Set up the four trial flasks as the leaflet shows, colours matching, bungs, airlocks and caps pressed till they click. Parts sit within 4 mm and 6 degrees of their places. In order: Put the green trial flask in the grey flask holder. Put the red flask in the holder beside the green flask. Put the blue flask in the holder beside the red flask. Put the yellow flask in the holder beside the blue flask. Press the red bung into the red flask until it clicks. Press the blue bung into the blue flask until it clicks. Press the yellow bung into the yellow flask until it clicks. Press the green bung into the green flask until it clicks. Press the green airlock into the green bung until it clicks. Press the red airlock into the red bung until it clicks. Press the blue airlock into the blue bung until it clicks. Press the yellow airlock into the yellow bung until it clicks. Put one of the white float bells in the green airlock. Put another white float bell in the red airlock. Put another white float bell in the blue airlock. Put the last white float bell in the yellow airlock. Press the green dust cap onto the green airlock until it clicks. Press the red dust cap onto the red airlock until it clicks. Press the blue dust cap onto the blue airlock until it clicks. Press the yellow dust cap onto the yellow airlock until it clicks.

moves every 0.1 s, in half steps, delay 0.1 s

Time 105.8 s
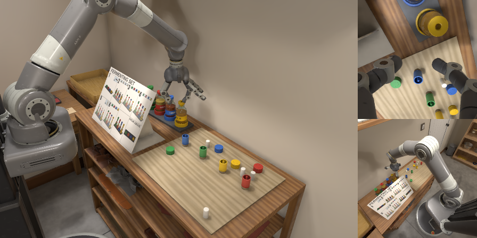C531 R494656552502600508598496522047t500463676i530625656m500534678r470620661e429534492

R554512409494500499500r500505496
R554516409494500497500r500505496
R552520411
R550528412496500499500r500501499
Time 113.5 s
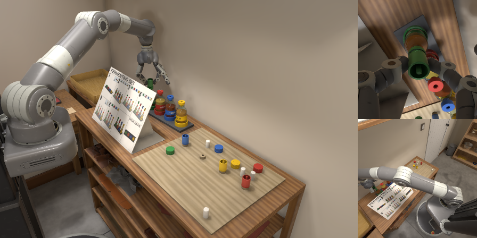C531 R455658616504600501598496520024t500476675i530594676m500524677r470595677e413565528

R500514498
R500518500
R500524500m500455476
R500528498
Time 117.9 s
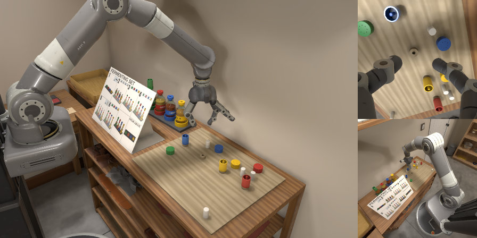C531 R522662511504600501597496523048t500463675i530623658m500535678r470624657e443538479

R560516412
R560516412
R562516412
R562516412
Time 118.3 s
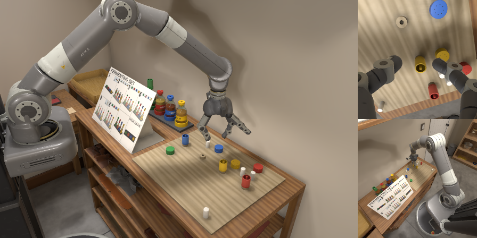C531 R535665492504600501597496523048t500463675i530623658m500535678r470624657e452543470

R560516414
R560516414
R560518414
R559520416
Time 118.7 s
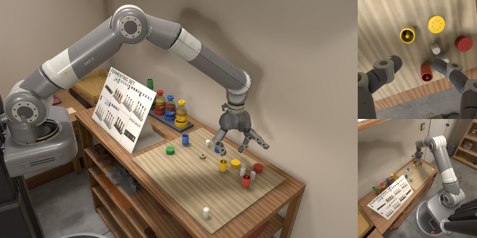C531 R549669472503600501597497523048t500463675i530623658m500535678r470624657e461551461

R547524432
R531526454500498498500
R515518478
hold
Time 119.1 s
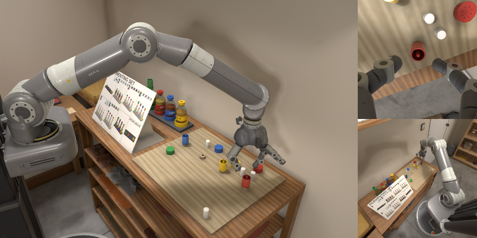C531 R559674457503600501597497524048t500463675i530623658m500535678r470624657e468561454

R500500500
hold
R500502500
R500518500
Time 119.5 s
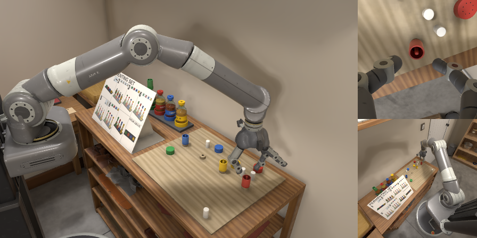C531 R560675456504600501597496524048t500463675i530623658m500535678r470624657e469562453

R498538500
R500550500
R500548500
R500540502
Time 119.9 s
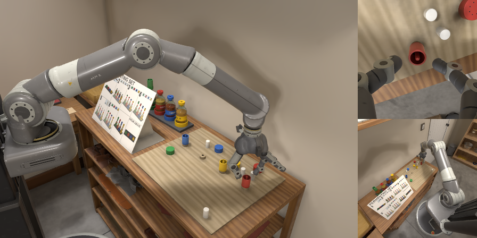C531 R560682456504600501597496524048t500463675i530623658m500535678r470624657e471566453

R500530502t500502500m500498500
R498520500t500510500m500490500
R500512500t500511500m500488500
Rt500511500m500488500
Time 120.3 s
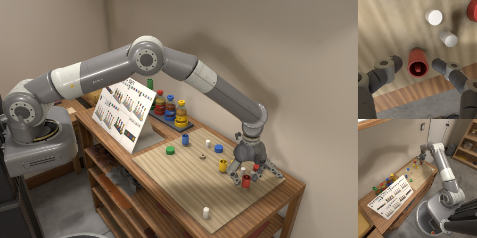C531 R560690456504600501597496524043t500466676i530623658m500532678r470624657e472570453

Rt500505499i500501499m500492498
Rt500516494i500498502m500475489r500497503
Rt500528488i500494505m500458478r500493506
Rt500532485i500491507m500454474r500491508
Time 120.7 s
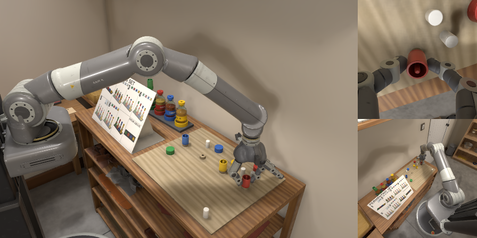C531 R560690456504600501597496524026t500473675i530623659m500523677r470624658e472570453

Rt500533485i500491507m500454474r500492506
R500498500i500494505r500492506
R498480500i500497502r500494505
R498454502
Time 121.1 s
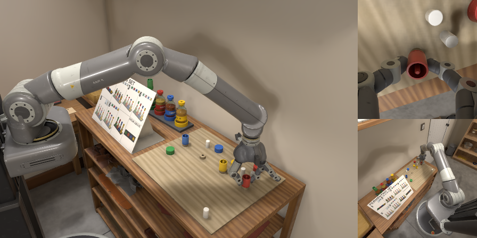C531 R560690456504600501597496524024t500475675i530610669m500522677r470611668e472570453

R484438524500502500500i500498501r500499500
R466438551i500497502r500498501
R453446570i500497502r500495503
R448452575500502502500i500497502r500494503
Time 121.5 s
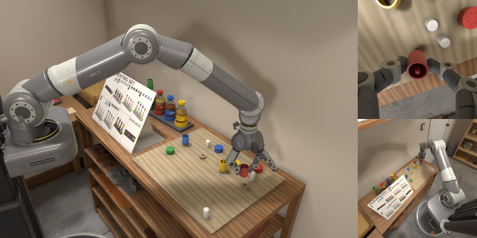C531 R556679462505600501597495523024t500475675i530607671m500522677r470607670e467560456

R448456577500504502500
R448458577500504502500t500531485i500499500r500496502
R448458579500504502500r500495502
R448458579500504502500
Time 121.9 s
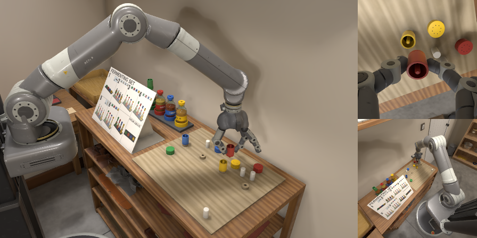C531 R545668479505600501598495521024t500475675i530604672m500522677r470601673e458548465

R448460579500504502500i500496502r500496502
R448464579500504502500t500532485i500495503m500453474r500497501
R445466581500504502500
R447468583500504500500
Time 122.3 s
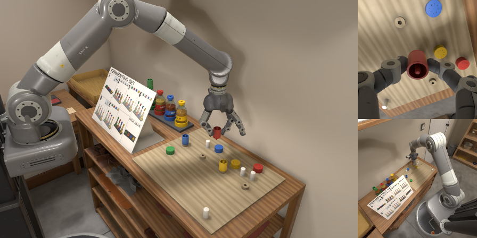C531 R533659497504600501598496518024t500475675i530601674m500522677r470596676e448540473

R447472583500504500500
R447476583500504502500
R447480585500504502500
R446482587500506500500
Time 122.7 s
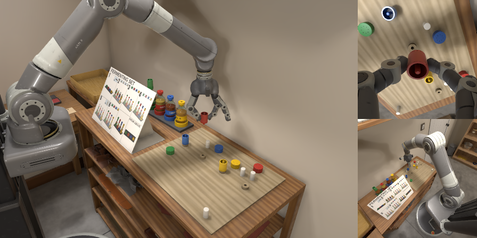C531 R521653516504600500599496514024t500475675i530599675m500522677r470595676e439535480

R446484587
R446486587502504502500t500531486m500454475
R446490587502504502500
R446494587500504500500
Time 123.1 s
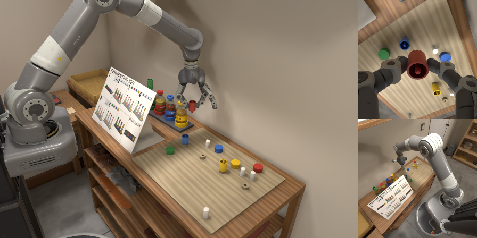C531 R508649535504600500599496511024t500475675i530599675m500522677r470595676e433534487

R446494589500504500500
R446496587500504500500
R448500587500504500500
R448500589500504500500
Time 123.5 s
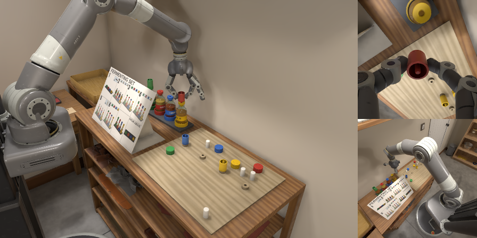C531 R496648555504600500600496507024t500475675i530599675m500522677r470595676e427536496

R448500589502504500500
R446500587502504500500
R446500587500504500500
R448500589
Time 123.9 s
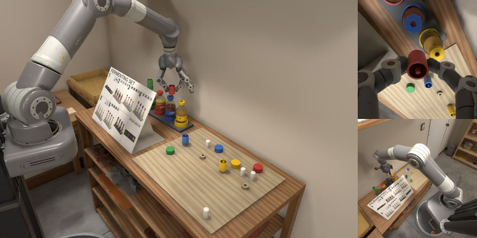C531 R485648575504600500600496504024t500475675i530599675m500522677r470595676e423541506

R448502587502502500500
R451504582
R460510565
R473518546
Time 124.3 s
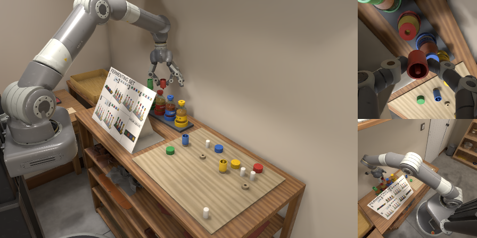C531 R473649594504600500600496502024t500475675i530599675m500522677r470595676e419550516

R486514524
hold
hold
hold
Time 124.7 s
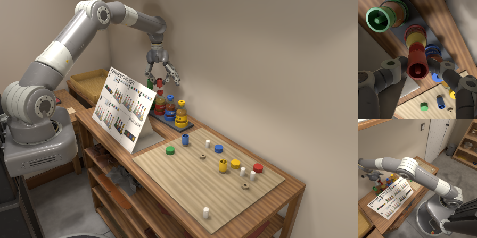C531 R469651601504600500600496502024t500475675i530599675m500522677r470595676e417554519

hold
R502504500
R502508498
R502512498
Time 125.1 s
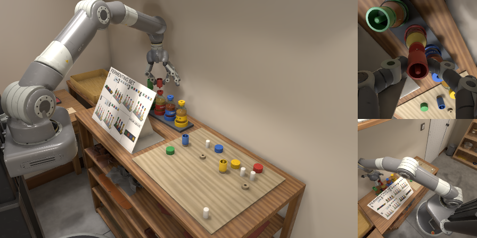C531 R469651601504600500600496502024t500475675i530599675m500522677r470595676e418554519

R502512498
R502510498
R500510498
R500510498
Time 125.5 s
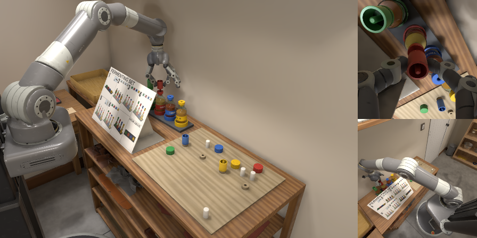C531 R470654601504600500600496502024t500475675i530599675m500522677r470595676e418555520

R500510500
R500510500
R500510500
R500510500
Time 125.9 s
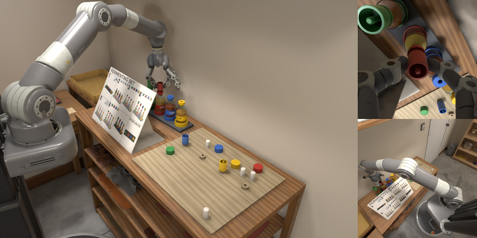C531 R470657600504600500600496502024t500475675i530599675m500522677r470595676e418556520

R500510500
R500512500
R500512498
R500516498
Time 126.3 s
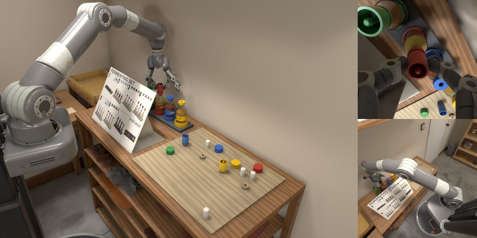C531 R469658601504600501600496502024t500475675i530599675m500522677r470595676e419557521

R500520498
R500524498
R502500500
Rt500531486m500453474
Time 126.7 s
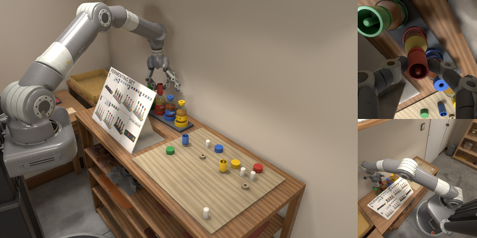C531 R469659601504600501600496502024t500476674i530599675m500523677r470595676e419557521

hold
hold
R500502500
hold
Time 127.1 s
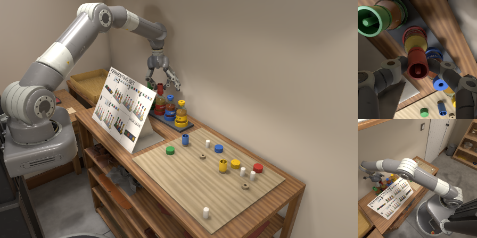C531 R470659601504600501600496502024t500476674i530599675m500523677r470595676e419557521

R500502498t500524490m500463482
R500500498t500508498m500486496
R500500498498498500500t500499500m500501500
Rt500498500m500502500
Rt500497500m500503500
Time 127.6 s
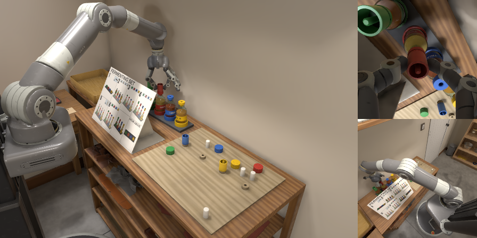C531 R470658601504600500600496503026t500474675i530599675m500524678r470595676e418557521

Rt500496500m500503500
Rt500492500i500512492m500508500r500514493
Rt500492500i500519488r500517491
Rt500495500i500519487r500517490
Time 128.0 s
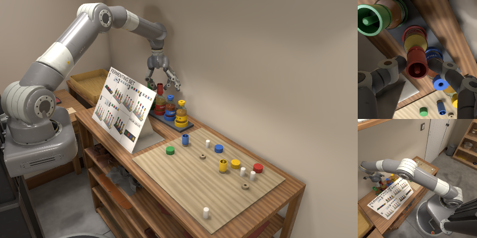C531 R470659600504600500600496503035t500470675i530601674m500528678r470597675e418557521

R500486500t500497501i500513490m500503501r500516489
R500462500r500513490
R506442489i500505496m500501500r500510492
R514434472500498500500
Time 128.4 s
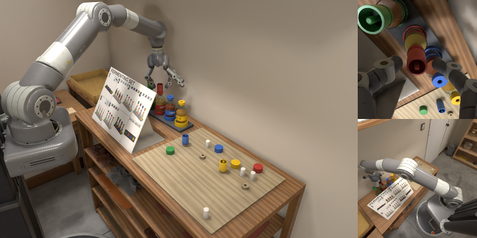C531 R470655601504600500600496503047t500464676i530618663m500534678r470619662e418556520

R526448447500494500500i500505496
R538474425500490500500i500505496
R544492412500488502500r500501499
R544498410500486502500
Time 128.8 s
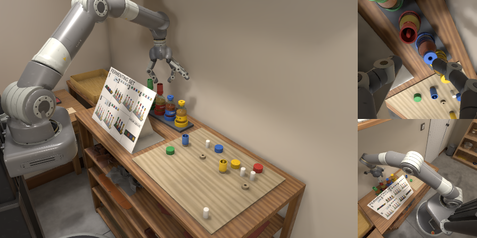C531 R475644590505600501600495507047t500464676i530623659m500534678r470624658e419545512

R546500410500484500500i500502498
R544500410498482500500
R544500410498482500500
R544502410500484500500
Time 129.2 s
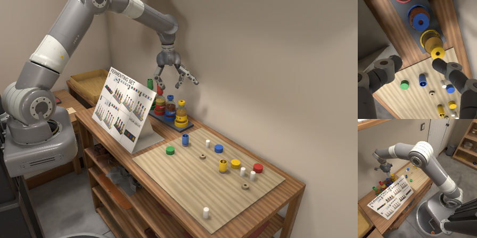C531 R485644569504600501598496520047t500464676i530623659m500534678r470624657e422536500

R544506410500484502500
R544510410498484502500
R542520411498484500500
R536528412500486500500
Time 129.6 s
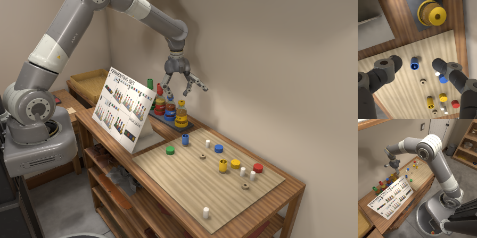C531 R495646549504600502594496533047t500464676i530623659m500534678r470624657e427531490

R529544417500490500500
R521564430
R514580449498498500500
R509588469
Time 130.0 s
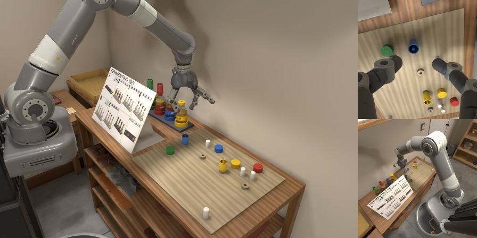C531 R502656531503600502591496540047t500464676i530623659m500534678r470625657e432531484

R503580482
R501564490
R501538496
R498516500
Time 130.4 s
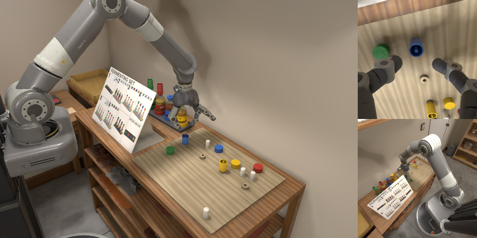C531 R503673526503600501591497541047t500464676i530623659m500534678r470625657e439538486

hold
hold
hold
hold
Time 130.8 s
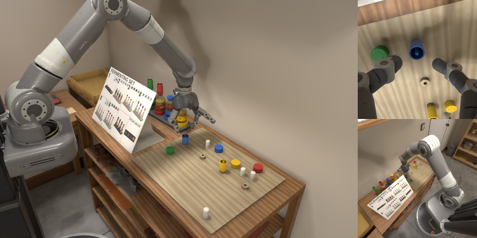C531 R503675526504600501591496541047t500464676i530623659m500534678r470625657e439539486

R500522500
R500544500
R502552500
R502546500
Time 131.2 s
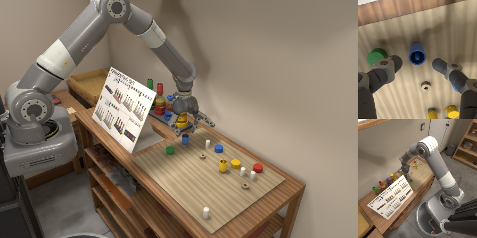C531 R503682526503600501591496541047t500464676i530623659m500534678r470625657e441541488

R498538498
R500528500t500505500i500502498m500496500
R500518500t500512500m500489500
R500510500t500512500m500489500
